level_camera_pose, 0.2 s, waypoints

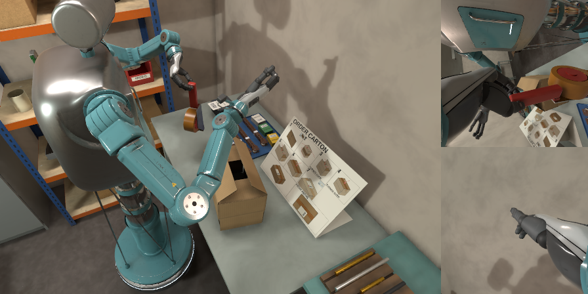R 108 444 827, 1 -43 90, 99 -10 -6, 0, tips 65 96 79, 23 80 105, 5 84 111. L -139 622 1018, 69 67 -27, 36 0 93, 16, tips 16 -31 124, 21 -62 125, 4 -62 126. Base. Camera 1795, -1 70 72, 100 2 0
R527611457501457590599490494000t500500500i500500500m500500500 L465655504569567473536500593016t500500500i500500500m500500500 B500500500

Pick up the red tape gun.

R527608457501457590599490494000t500500499 L465652504569567473536500593001t503463482i499524489m500515493
